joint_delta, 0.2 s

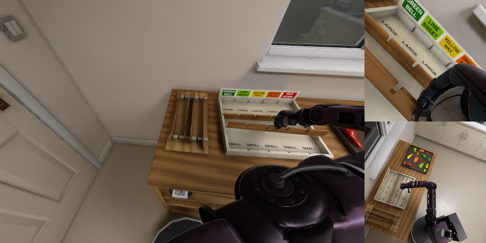R joints 58 121 -102 95 104 -13 3, 197 -621 101, 0 1 -100, 83 -56 0, 1, tips 15 34 104, 18 48 104, 4 47 106, -10 46 102, -23 54 92. Torso joints 686. Base. Head -34 49. Camera 114 -48 584, 54 -37 -75, -56 -83 0

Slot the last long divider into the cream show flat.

R568497463480568473390499t501514495i499492497m500494497r500500500l500500500
